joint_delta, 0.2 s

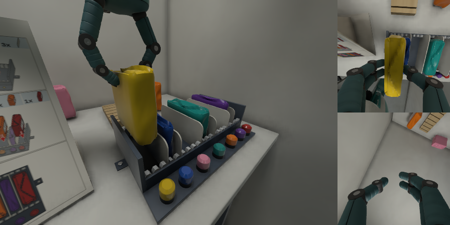R joints 167 -2 105 79 107 100 5, 541 -132 644, 73 46 -50, -66 65 -37, 23, tips 0 -21 145, 12 19 146, -12 20 147. L joints 118 50 -81 109 -73 85 26, 406 44 184, -1 1 -100, 53 -85 -1, 33, tips 0 25 144, 12 -25 146, -12 -24 146. Torso joints 448. Base. Head -5 24. Camera 197 -8 204, 91 -8 -41, -9 -100 0

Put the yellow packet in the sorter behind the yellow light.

R500500500500500500500501t500500500i500500500m500500500 L478494487510471480509485t500475490i500520494m500520494 B500500500
